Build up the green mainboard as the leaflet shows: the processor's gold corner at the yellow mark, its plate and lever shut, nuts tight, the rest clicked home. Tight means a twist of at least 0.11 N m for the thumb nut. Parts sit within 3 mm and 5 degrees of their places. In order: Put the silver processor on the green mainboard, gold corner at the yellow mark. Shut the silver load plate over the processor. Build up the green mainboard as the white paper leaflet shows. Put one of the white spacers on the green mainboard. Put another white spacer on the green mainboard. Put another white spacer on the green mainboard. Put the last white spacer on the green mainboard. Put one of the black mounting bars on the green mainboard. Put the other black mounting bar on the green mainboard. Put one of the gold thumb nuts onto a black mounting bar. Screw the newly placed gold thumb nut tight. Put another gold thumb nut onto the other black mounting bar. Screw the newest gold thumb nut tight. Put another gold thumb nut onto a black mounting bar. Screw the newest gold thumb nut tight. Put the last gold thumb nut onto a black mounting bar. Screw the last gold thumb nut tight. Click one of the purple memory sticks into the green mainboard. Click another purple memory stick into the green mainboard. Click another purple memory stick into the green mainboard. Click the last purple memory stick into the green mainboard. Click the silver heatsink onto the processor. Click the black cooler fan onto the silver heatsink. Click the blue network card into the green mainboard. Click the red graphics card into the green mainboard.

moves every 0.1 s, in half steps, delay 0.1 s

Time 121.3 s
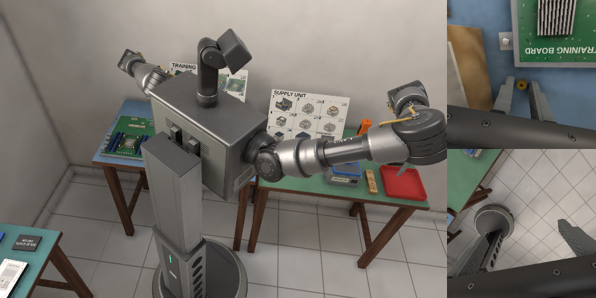C547 R647710428500600500574500433110e617625374 L428823609514599494409516538024e407709571

hold
hold
hold
hold
hold
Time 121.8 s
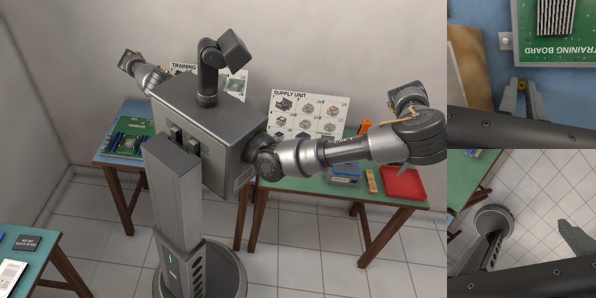C547 R647710428500600500574500433110e617625374 L428823609514599494409516538014e407709571

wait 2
L494488506
L488474514
L481464519
L476458515500498500500
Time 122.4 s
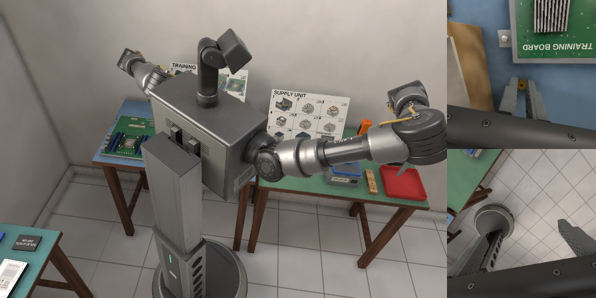C547 R647710428500600500574500433110e617625374 L427820611514599494409516538014e406708571

L474460486499490502500
L464468449498482504500
L457474416499476506500
L450476394500472509500
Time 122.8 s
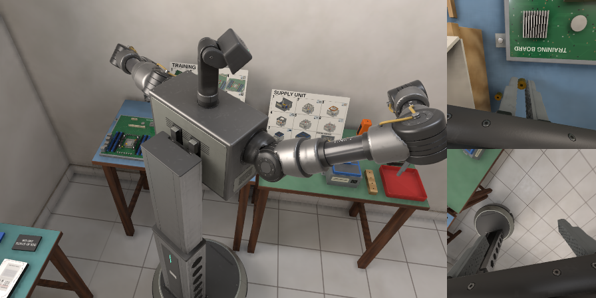C547 R647710428500600500574500433110e617625374 L421812608513599494406514531014e398700568

L450480382502470510500
L452482381502470510500
L455486385502470510500
L455490390502470510500
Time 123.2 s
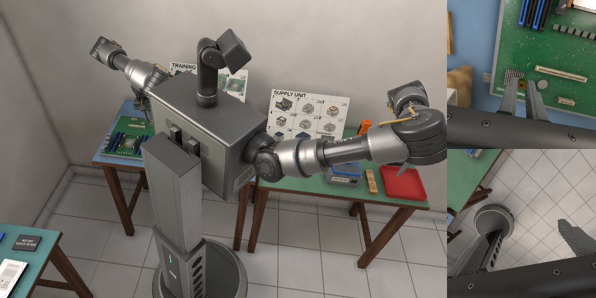C547 R647710428500600500574500433110e617625374 L410808583506600498401506510014e384687558

L461496404501474507500e474470472
L467504421500480504500
L479514450501488503500
L487520470500492500500
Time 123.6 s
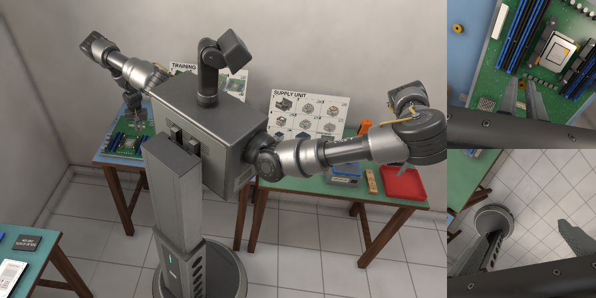C547 R647710428500600500574500433110e617625374 L402807562501600500401501490014e379680552

L495520488
L499516497500500500500
L501510503
L500506500
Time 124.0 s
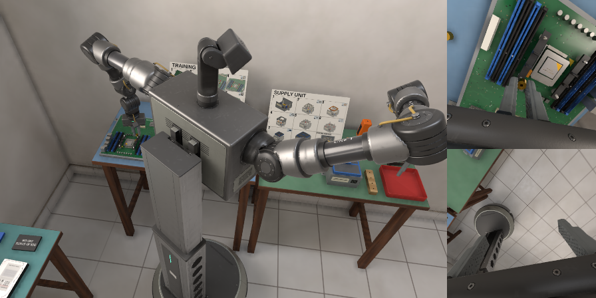C547 R647710428500600500574500433110e617625374 L400811559500600500401500487014e379682553

hold
hold
hold
hold
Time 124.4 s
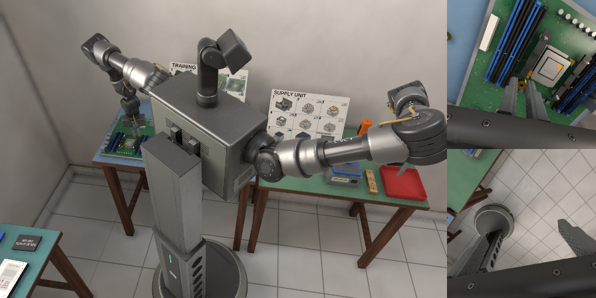C547 R647710428500600500574500433110e617625374 L400812558500600500401500487014e380683553

hold
L501502503
L501506503
L500510500
L500510500
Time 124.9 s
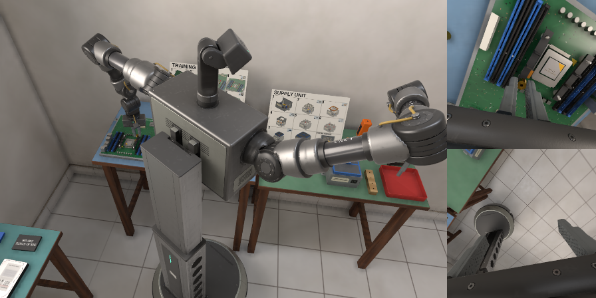C547 R647710428500600500574500433110e617625374 L401813559500600500401500487014e380683553

L500510500
L500508500
hold
hold
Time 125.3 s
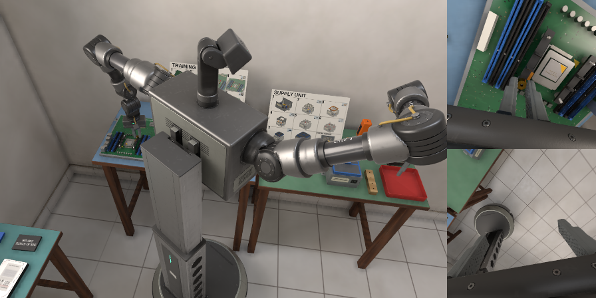C547 R647710428500600500574500433110e617625374 L400814559500600500401500487014e381685554

L501502498500548500500
L501502498500596500500
L501502498500612500500
L501502498500616500500
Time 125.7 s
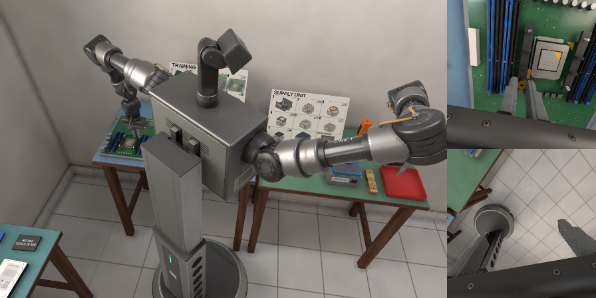C547 R647710428500600500574500433110e617625374 L401814559500600500405500532014e381685554

L499502497500614500500
L498502499500614500500
L498502499499616502500
L498502499499618502500
